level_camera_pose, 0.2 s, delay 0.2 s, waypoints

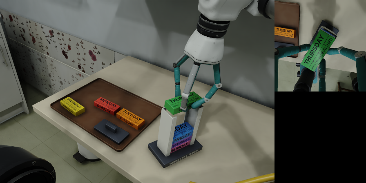R 143 347 456, -6 99 10, 49 12 -86, 36, tips 0 -32 199, 14 15 197, -14 15 197. Camera 1337, 2 57 82, 100 -4 0
R536587364494599510549512414036t500500500i500500500m500500500

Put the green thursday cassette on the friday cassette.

R536590364494599510549512414022t500519496i490487496m510487495
